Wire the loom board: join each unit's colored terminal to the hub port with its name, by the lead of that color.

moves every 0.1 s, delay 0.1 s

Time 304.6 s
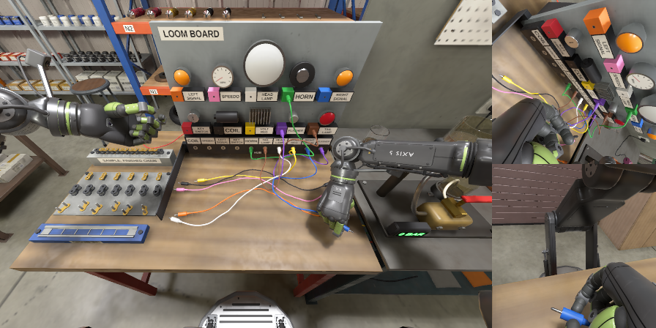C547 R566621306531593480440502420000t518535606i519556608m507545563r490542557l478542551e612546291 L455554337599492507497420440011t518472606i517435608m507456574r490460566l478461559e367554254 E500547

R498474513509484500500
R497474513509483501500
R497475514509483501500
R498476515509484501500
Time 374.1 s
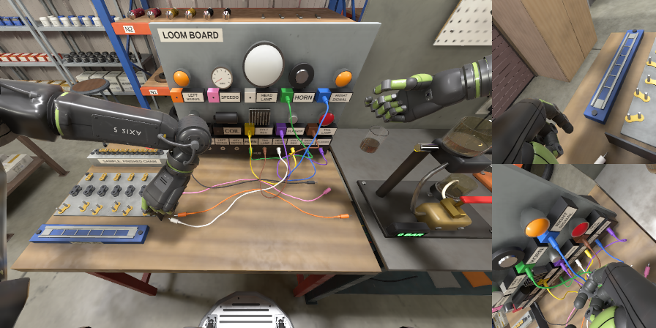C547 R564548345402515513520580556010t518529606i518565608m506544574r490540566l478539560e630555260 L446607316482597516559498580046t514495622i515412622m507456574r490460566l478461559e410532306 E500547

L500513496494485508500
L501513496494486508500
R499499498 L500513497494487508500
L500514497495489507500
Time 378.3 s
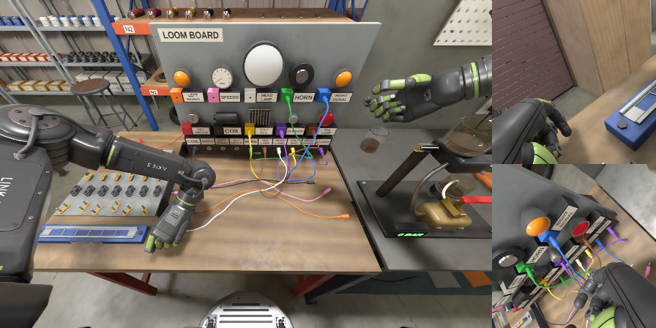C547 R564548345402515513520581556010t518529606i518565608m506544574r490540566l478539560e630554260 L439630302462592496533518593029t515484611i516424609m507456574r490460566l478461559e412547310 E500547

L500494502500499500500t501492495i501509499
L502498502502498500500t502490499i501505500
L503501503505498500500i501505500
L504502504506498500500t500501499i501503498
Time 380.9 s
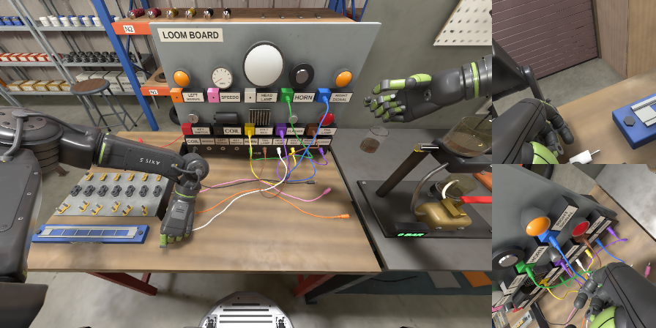C547 R564548345402515513520580556010t518529606i518565608m506544574r490540566l478539560e630554260 L441633306461592500502500600012t517472606i517434608m506456574r490460567l479461560e408548308 E500547

L499504499
L500505499
L500505499
L499505499e499508500
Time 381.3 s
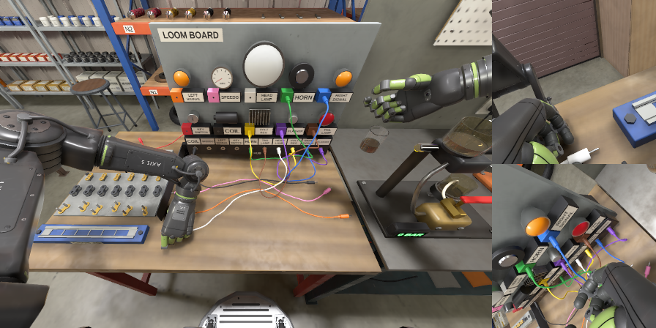C547 R564548345402515513520581556010t518529606i518565608m506544574r490540566l478539560e630554260 L441636306461592500501500600012t517472606i517434608m506456574r490460567l479461560e409549308 E500547

L499504499e497511499
L499504499e497511499
L499505499
L499499499
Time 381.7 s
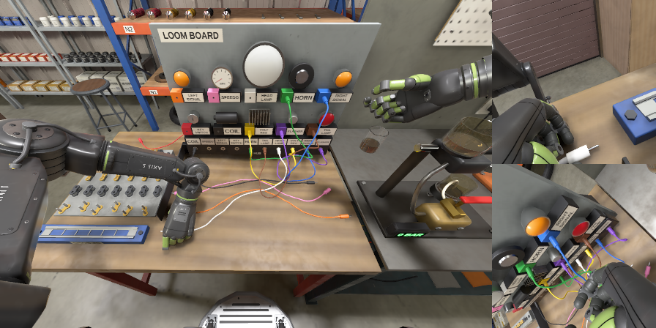C547 R564548345402515513520580556010t518529606i518565608m506544574r490540566l478539560e630554260 L441637306460592500501500600011t518472606i518434607m506456574r490460567l479461560e407553308 E500547

hold
hold
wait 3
Lt500495500i501505500
hold
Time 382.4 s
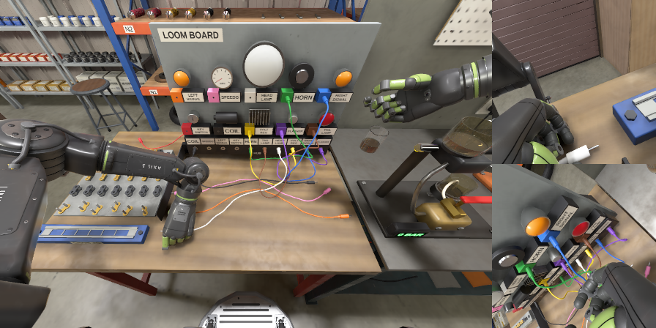C547 R564548345402515513520580556010t518529606i518565608m506544574r490540566l478539560e630554260 L441637306461592500501500600011t517472606i517434608m506456574r490460567l479461560e407553308 E500547

L499500499i501505500
Li500505500
Lt500499500i500505500
Lt500498500i500505500
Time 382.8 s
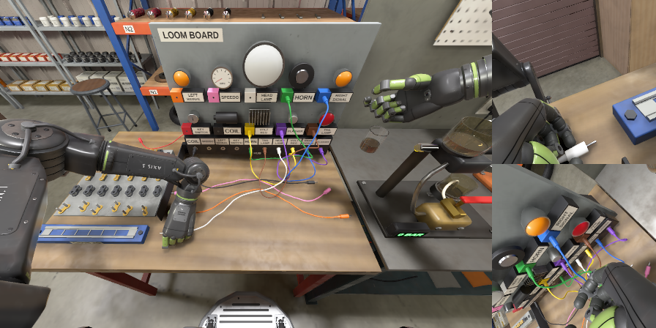C547 R564548345402515513520580556010t518529606i518565608m506544574r490540566l478539560e630554260 L441637306461592500501500600003t518467606i518442608m506456574r490460567l479461560e407553308 E500547

Lt500501499i500501499r500500499
Lt500498498i500502498m500500498r500500498l500500499
L498501500t501496497i501504497m500500497r500500497l500500497
Lt501497499i501503499m500500497r500500497l501500497
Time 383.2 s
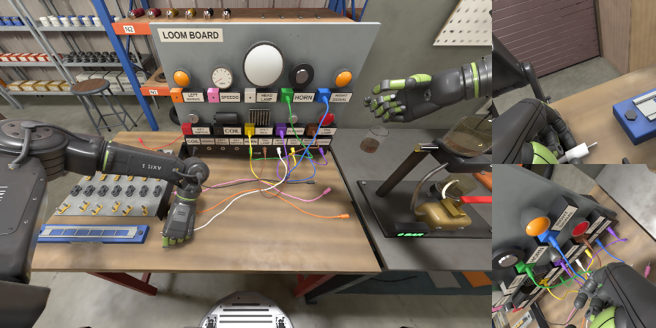C547 R564548345402515513520581556010t518529606i518565608m506544574r490540566l478539560e630554260 L441637306461592500501500600002t518467605i519443607m506456573r490460565l479461559e407553308 E500547

L499500499t500500501i500501500m500500497r500500497
Lm500500497r500500497l501499498
Lt500499499i500502499m500500497r500500497l500500498
Lm500500497r500500497l500500498
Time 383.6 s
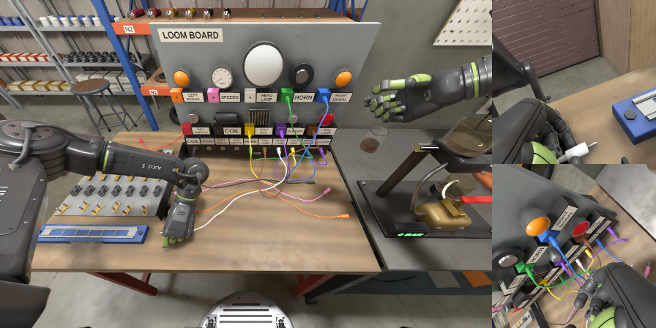C547 R564548345402515513520580556010t518529606i518565608m506544574r490540566l478539560e630554260 L441637306461592500501500600002t518466606i519443607m507456569r490460562l479460556e407553308 E500547

Lt500498499i501503499m500500497l500500498
Lt500497499m500500497r500499498l500499498
Li501504498m500500497r500499498l500499498
Lt500497498
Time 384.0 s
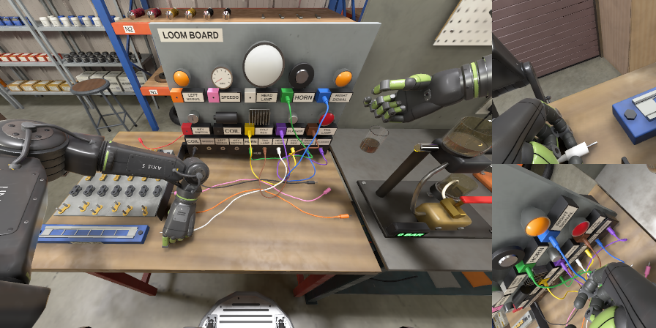C547 R564548345402515513520581556010t518529606i518565608m506544574r490540566l478539560e630554260 L441637306461592500501500600001t518466606i519443607m507456564r490459558l479460553e407553308 E500547

Lt500496498i501506498m500499498r499499498l500499498
L499497499t500492496i501509496m500499499l500499499
L500490500t501488494i502513493r499499499
L502481502t501490495i502510494r500499499
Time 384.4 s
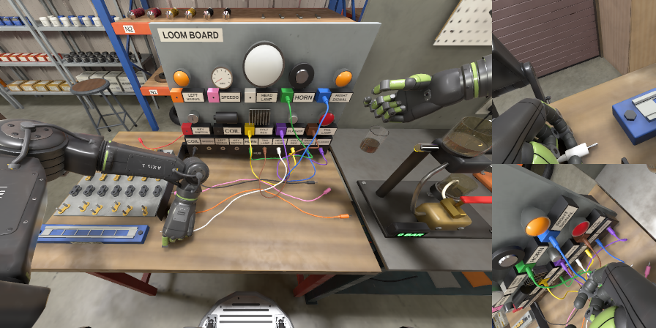C547 R564548345402515513520581556010t518529606i518565608m506544574r490540566l478539560e630554260 L441636306461592500501500600001t518465605i519444607m507455563r490458557l478459551e407552307 E500547

L505473504t501494498i501506497m500500499
L508468507502501499500r500499499
L512466510505505496500
L515467512508509494500
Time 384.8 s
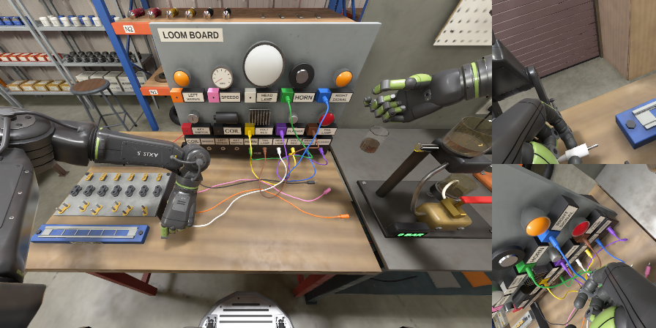C547 R564548345402515513520580556010t518529606i518565608m506544574r490540566l478539560e630554260 L445623310463593505505497600001t517466606i519444607m507455562r490457556l478459551e407545307 E500547

L517467514510511493500
L519468515512512493500
L522469517512512493500
L524470517512512493500
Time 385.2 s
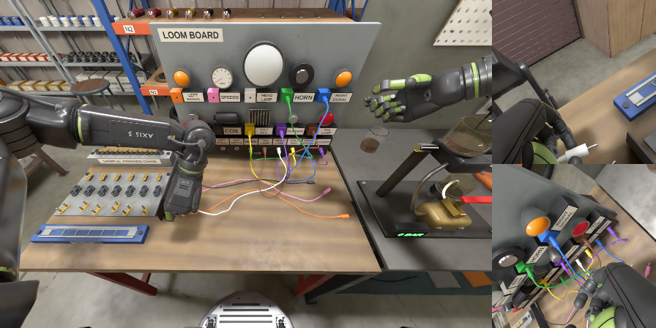C547 R564548345402515513520580556010t518529606i518565608m506544574r490540566l478539560e630554260 L454609318476594525520479596001t517466606i519444607m507455562r490457556l478459551e409535306 E500547

L525470518512512492500e510479499
L526471519512512492500
L527473519511512492500
L528474519511512492500
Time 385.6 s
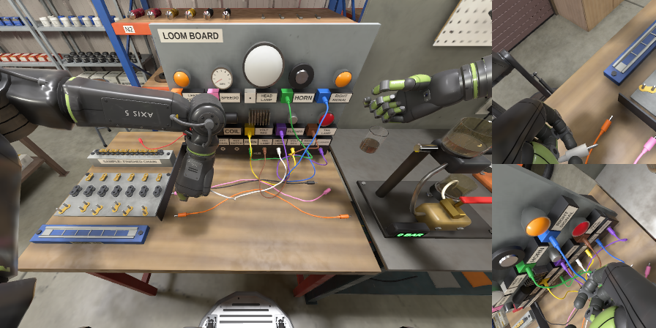C547 R564548345402515513520580556010t518529606i518565608m506544574r490540566l478539560e630555260 L467597327493589544533461586001t517466606i519444607m507455562r490457556l478459551e413528306 E500547

L528475520512512492500
L528477520512512492500
L527478520512512493500
L526479520512512492500
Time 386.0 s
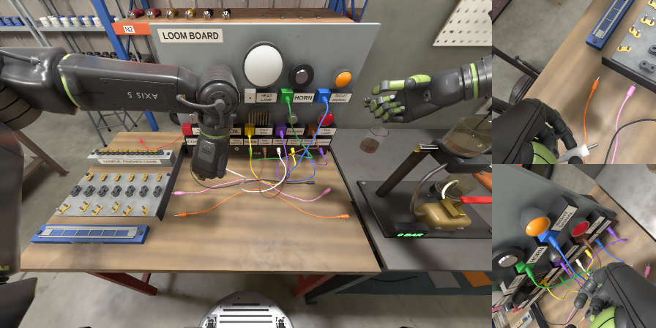C547 R564548345402515513520581556010t518529606i518565608m506544574r490540566l478539560e629554260 L480587337512580558542443570001t517466606i519444607m507455562r490457556l478459551e418524306 E500547

L525481520512512492500
L523483520512512492500
L522485520512512492500
L520486520512512492500
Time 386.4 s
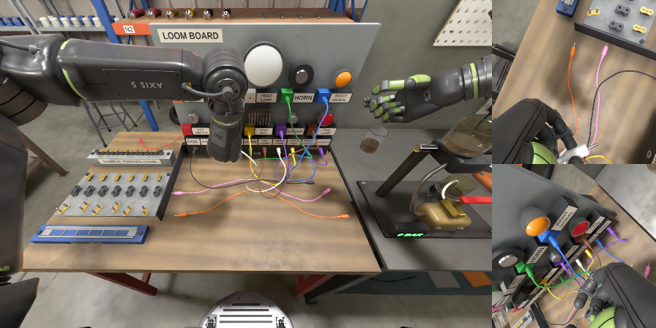C547 R564548345402515513520581556010t518529606i518565608m506544574r490540566l478539560e629554260 L492580346532567567546427551001t517466606i519444607m507455562r490457556l478459551e420523306 E500547

L518488520512513492500
L516489520512512492500i501506497
L513491520512512492500e495504500
L511492520512512492500t501493496
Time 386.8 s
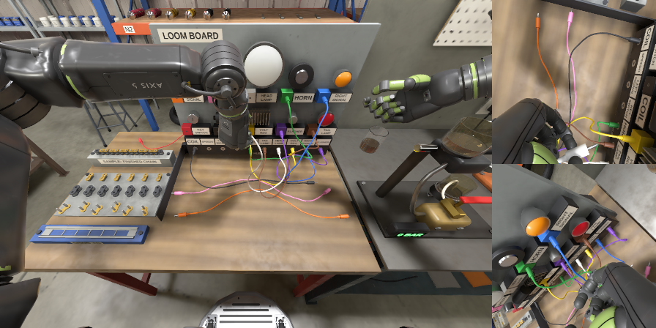C547 R564548345402515513520580556010t518529606i518565608m506544574r490540566l478539560e629554260 L500575356551550570544415529001t517466606i519444608m507455562r490457556l478459551e418525307 E500547

L508494520512512492500t502491495i502508496
L506495521512512492500t501494496i501506497l500499499
L504496520511511493500t502493496i501507496
L502497520509509494500t501494497i500506497
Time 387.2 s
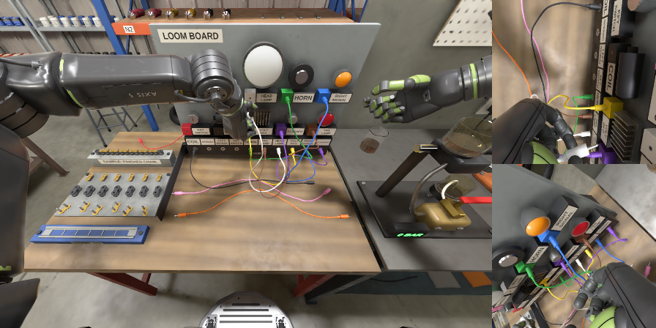C547 R564548345402515513520580556010t518529606i518565608m506544574r490540566l478539560e630554259 L505572365568532566537407507001t518465606i519444608m507455562r490457556l478458551e414530307 E500547

L502498522506506496500i501506497
L501498523
L500498519
L499499513
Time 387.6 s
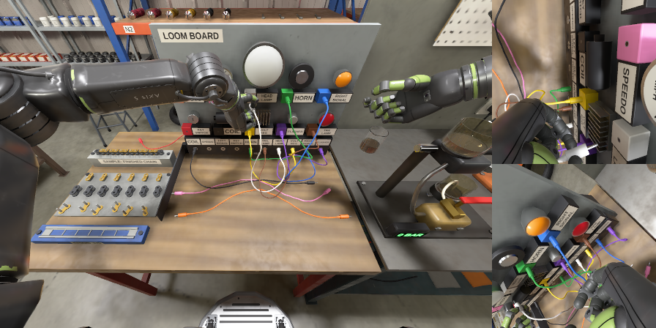C547 R564548345402515513520581556010t518529606i518565608m506544574r490540566l478539560e630554259 L506572374572526564534406500001t518465606i519444608m507455562r490457556l478458550e415534308 E500547

L499499505
hold
hold
L498499499
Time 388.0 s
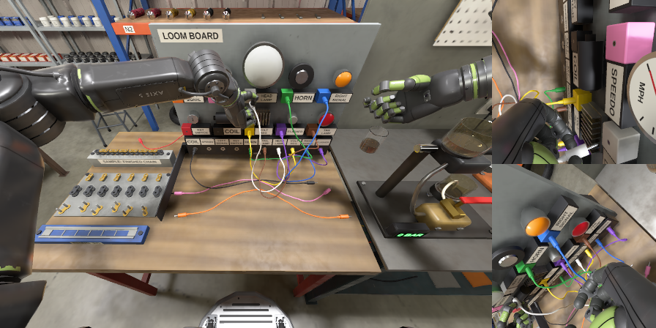C547 R564548345402515513520580556010t518529606i518565608m506544574r490540566l478539560e630554259 L506572376572526564534406500001t518465606i519444608m507455562r490457556l478458550e415534309 E500547

hold
L499499501
L500499502
L500499502
L500499502
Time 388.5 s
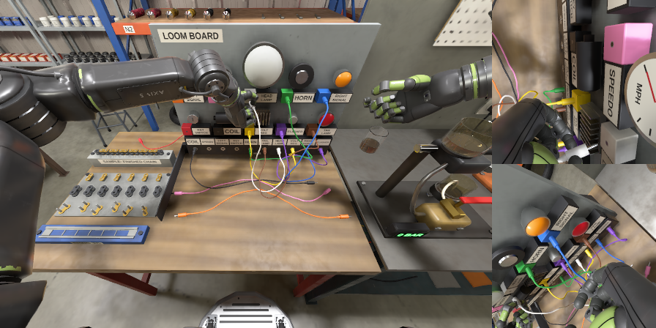C547 R564548345402515513520581556010t518529606i518565608m506544574r490540566l478539560e630554259 L506572377572526564534406500001t518465606i519444608m507455562r490457556l478458550e416534309 E500547

L500499503
L500499503
L499498503
L499498502
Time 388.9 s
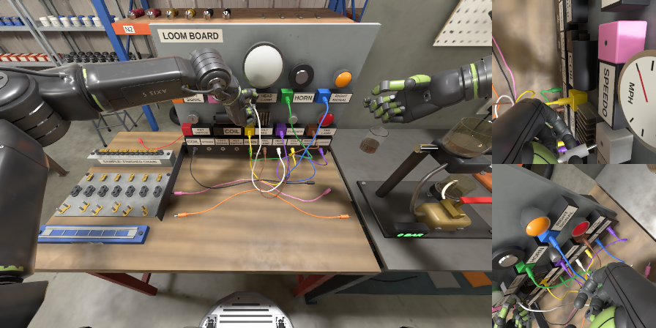C547 R564548345402515513520581556010t518529606i518565608m506544574r490540566l478539560e630554259 L506572379572526564534406500001t518465606i519444608m507455562r490457556l478458550e417535309 E500547

L498499502
L498499503
L497498502
L495497500
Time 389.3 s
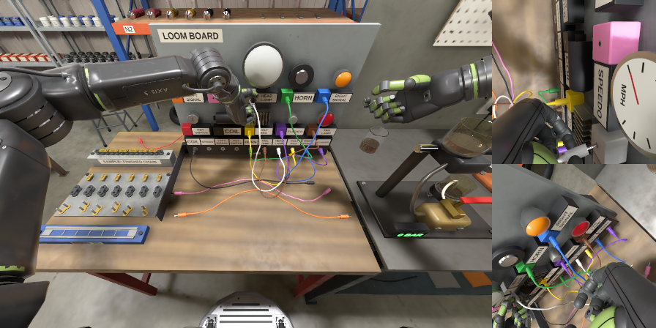C547 R564548345402515513520580556010t518529606i518565608m506544574r490540566l478539560e630554259 L506572380572526564534406500001t518465606i519444608m507455562r490457556l478458550e417535310 E500547

L493496500
L493496500t502494497
L495497501t502492496i502508495
L497498502t501489495i502511494
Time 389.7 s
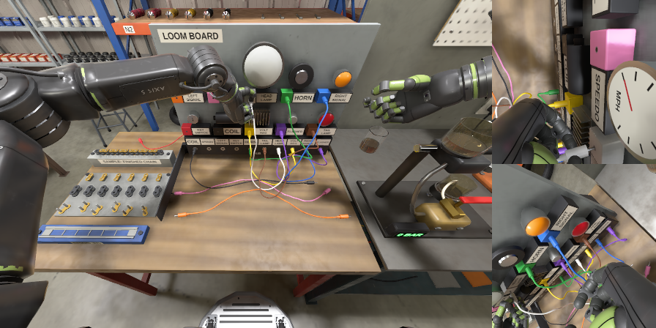C547 R564548345402515513520580556010t518529606i518565608m506544574r490540566l478539560e629554260 L504571381572526564534406500001t518465606i518443608m507455562r490457556l478458550e416535309 E500547

Lt501488494i502513493
L498498501t502486493i503514492
Lt503485492i503516490
hold
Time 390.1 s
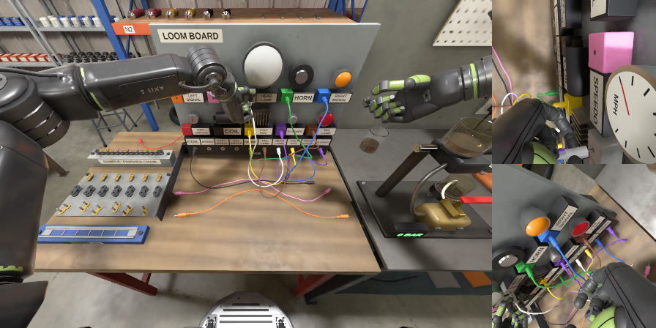C547 R564548345402515513520581556010t518529606i518565608m506544574r490540566l478539560e629554259 L504571381572526564534406500001t517465606i520443609m507455562r490457556l478458550e416535309 E500547

Lt503485492
hold
L499498500t503483491i504518489
L498498505t503482490i504519488
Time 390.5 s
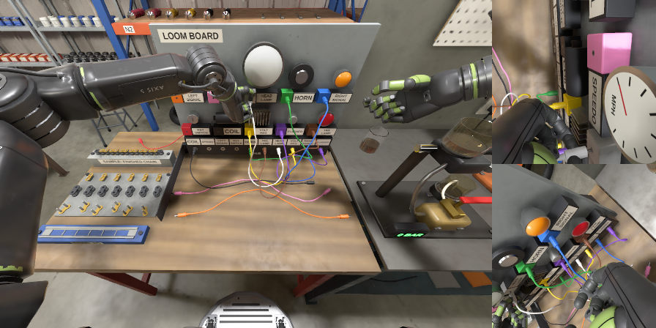C547 R564548345402515513520580556010t518529606i518565608m506544574r490540566l478539560e629554259 L504571381572526564534406500000t516465606i518443609m507455562r490457556l478458550e416535309 E500547

L498497509i504519487
L499497508t504482489
L499498507
L498498507
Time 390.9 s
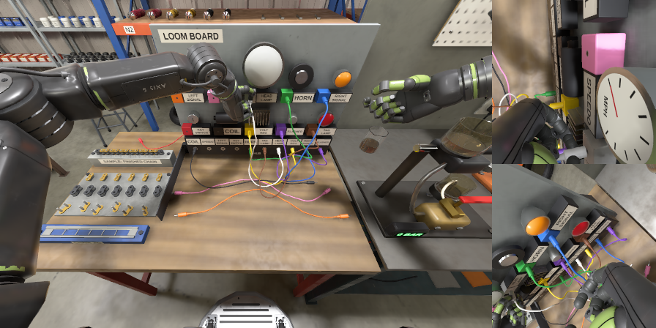C547 R564548345402515513520580556010t518529606i518565608m506544574r490540566l478539560e629555260 L504571384572527564534406500000t515464606i518443609m507455562r490457556l478458550e417536310 E500547

L498498507
L498498508
L498498509
hold
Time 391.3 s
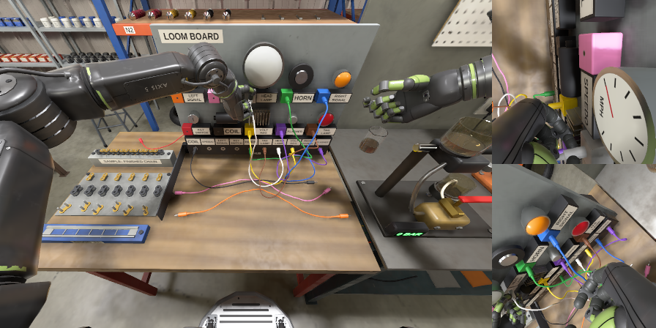C547 R564548346402515513520580556010t518529606i518565608m506544574r490540566l478539560e629555261 L504571385572527563534406500000t515464606i518443609m507455562r490457556l478458550e418536311 E500547

hold
L498498508
L498498504t504485492i504517489m500500502r500500501l501501501
L498498501t503494497i501507495m500501506r500503503l501503503
L498498500t503504500i500495498r500503506l501502507
